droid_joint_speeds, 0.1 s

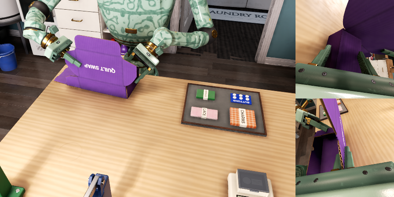R joints 45 39 -41 89 122 -74 -39, 518 -118 1013, 13 85 -51, 99 -15 2, 2. L joints 13 28 -35 120 34 -57 73, 468 74 955, 70 -52 -49, -12 -77 63, 71. Torso joints 388. Base. Camera 1378 325 1588, -76 -15 -63, -20 98 1

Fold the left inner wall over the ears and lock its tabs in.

[0.00, 0.00, 0.00, 0.00, 0.00, 0.00, 0.00, 1.00, -0.31, -0.27, -0.07, 0.00, -1.05, 0.10, -0.10, 0.40, 0.000, 0.000, 0.000, 0.00]
